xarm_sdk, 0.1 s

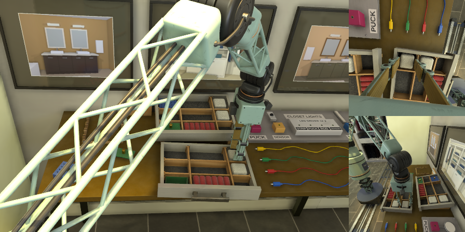R 774 -620 831, 0 0 -100, -100 8 0, 56. Camera -110 -226 1633, 80 -13 -58, -10 -99 7
arm.set_servo_cartesian([773.8, -620.3, 831.2, 179.8, 0.2, -94.4])
arm.set_gripper_position(271)

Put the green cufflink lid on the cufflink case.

arm.set_servo_cartesian([774.9, -616.0, 854.2, 179.8, 0.2, -93.4])
arm.set_gripper_position(272)
